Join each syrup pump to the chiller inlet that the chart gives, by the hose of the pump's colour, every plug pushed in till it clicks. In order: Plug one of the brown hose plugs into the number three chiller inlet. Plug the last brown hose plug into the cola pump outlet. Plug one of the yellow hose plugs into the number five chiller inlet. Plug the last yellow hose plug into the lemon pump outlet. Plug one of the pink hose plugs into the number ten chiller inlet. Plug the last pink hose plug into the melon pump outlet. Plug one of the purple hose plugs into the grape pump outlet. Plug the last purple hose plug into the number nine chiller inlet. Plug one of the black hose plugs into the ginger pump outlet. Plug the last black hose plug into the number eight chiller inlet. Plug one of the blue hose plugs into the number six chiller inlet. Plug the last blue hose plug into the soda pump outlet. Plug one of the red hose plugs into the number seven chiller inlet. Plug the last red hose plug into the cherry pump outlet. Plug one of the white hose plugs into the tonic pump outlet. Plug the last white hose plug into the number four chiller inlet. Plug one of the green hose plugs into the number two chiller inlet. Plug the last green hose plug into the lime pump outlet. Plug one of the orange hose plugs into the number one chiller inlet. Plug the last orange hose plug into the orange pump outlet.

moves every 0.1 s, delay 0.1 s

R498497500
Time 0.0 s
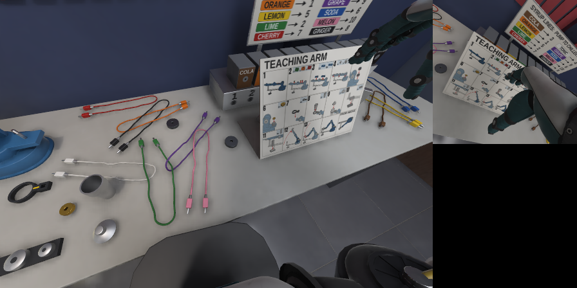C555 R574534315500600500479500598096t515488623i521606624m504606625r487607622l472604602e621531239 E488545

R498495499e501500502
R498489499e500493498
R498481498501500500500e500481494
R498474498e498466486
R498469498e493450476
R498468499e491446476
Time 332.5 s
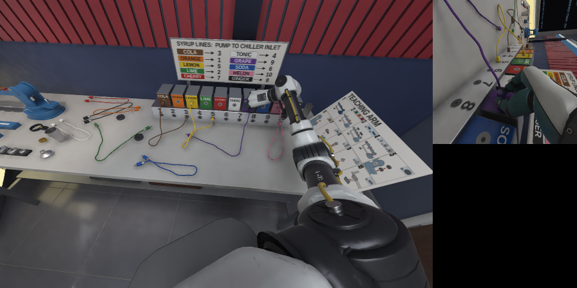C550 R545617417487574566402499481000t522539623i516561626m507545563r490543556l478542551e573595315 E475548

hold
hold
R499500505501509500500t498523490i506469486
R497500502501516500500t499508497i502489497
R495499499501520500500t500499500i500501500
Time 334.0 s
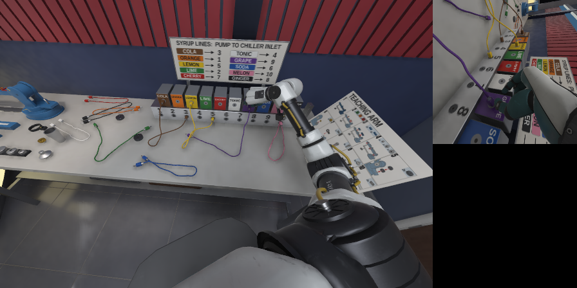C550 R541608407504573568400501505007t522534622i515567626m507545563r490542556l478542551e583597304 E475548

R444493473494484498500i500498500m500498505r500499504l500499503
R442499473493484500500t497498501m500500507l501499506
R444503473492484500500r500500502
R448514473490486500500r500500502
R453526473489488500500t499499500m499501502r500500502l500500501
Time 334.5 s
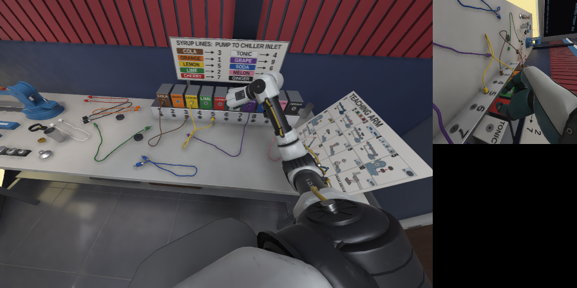C550 R514606393489580559403504477009t516530624i515565626m507543572r490540562l479539558e564605310 E475548

R462539475487492500500r500500502
R468547477486495499500r500500502
R474553480486497497500r500500502
R478552483488499496500
R485543488491500496500
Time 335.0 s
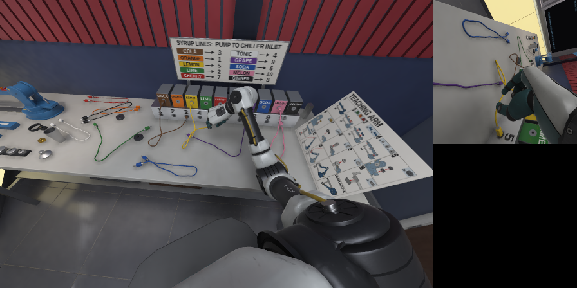C550 R495626381484591538407498464010t515529624i515565626m506544574r490540565l479539559e545615306 E475548

R492530493494501496500
R497514497
hold
hold
hold
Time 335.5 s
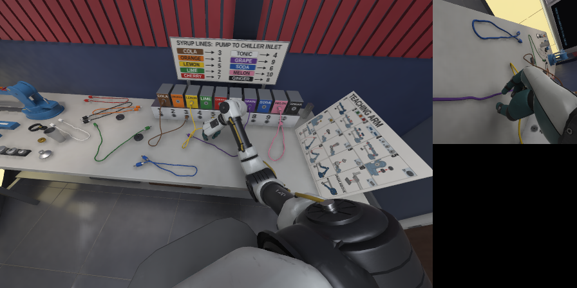C550 R491640377489595529406499465010t515529624i515565626m506544574r490540566l479539559e538618303 E475548

R496506497t500504500i500495499
R494514496500500499500t501515496i502484495m500500498r500500498l500501499
R495517496t500506498i501493498m500500499r499500500l500501500
R498513498t501514495i502486495m500500498r500500498l500500498
R499508498501500500500t500498501i499503501m500500501r500500501l500500501
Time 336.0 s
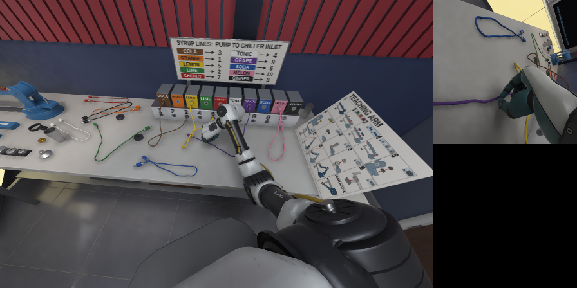C550 R490645377489595529406500465000t516539622i517553623m506544573r490540565l479539559e536620301 E475548

R500504499t501506498i501495498m500500498r500501498l501500499
Rt500492503i499509503m500500502r500500502l501500501
hold
Rt499490503i498510503
Rt499496501i498509503
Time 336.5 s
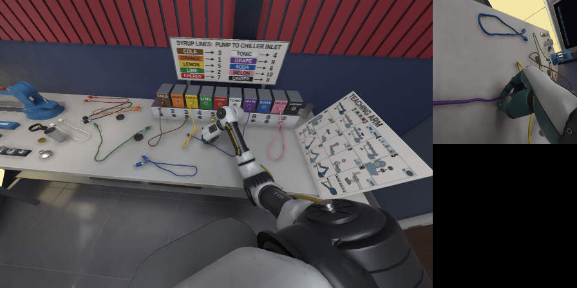C550 R490648377489595529406500465000t515535624i517555624m506544574r490540566l479539559e536620301 E475548

Rt500499500i498509502
Rt500507500i499502502
Ri500497501
Rt500506500i500496501
R499501499t500506500i501494500
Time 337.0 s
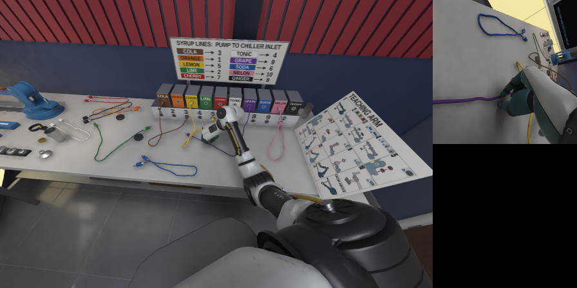C550 R490647377489595530407500464000t515537625i516556626m506544575r490540566l479539559e536620301 E475548

Rt500505500i501493499
Rt500506499i501493498
Rt500506499i501494498
hold
Rt500505499
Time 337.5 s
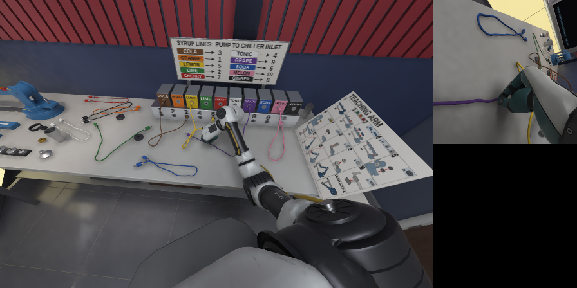C550 R489647377489595529407500464000t515541625i517551625m506544575r490540566l479539559e536620301 E475548

Rt501508497i501491497m500500499r500500499
R503501497t502513495i503487495m500500497r500500497l500500498
R507500494t502515494i503486494
R513501490t502515495m500500497r500500497l501500497
R519502486m500500497r500500497
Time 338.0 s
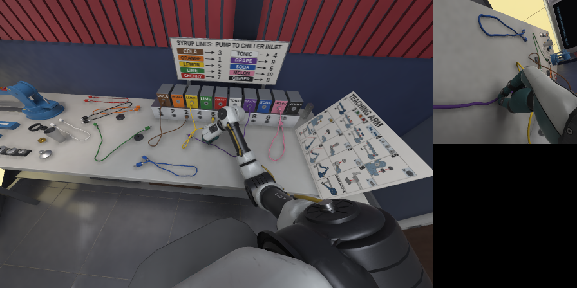C550 R491647376489595530406500465000t514541625i521549625m506544572r490540564l479539557e537621300 E475548

R523502484m500500497r500500497l501500498
R524502484m500500497r500500497l500500498
R523502484m500500497r500500497l500500498
R523502483m500500497r500501497l500500498
R523502482m500500497l500501498
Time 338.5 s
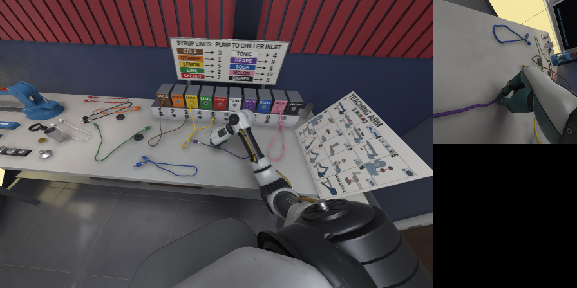C550 R501647369489595530406500465000t514541625i521549625m506544567r490540559l479539554e550622295 E475548

R523502481m500500497r500501498
R522502481m500501498l500501499
R521502480m500501498r499501499l500501499
R521502480l500501499
R520502479r500501499l500501499
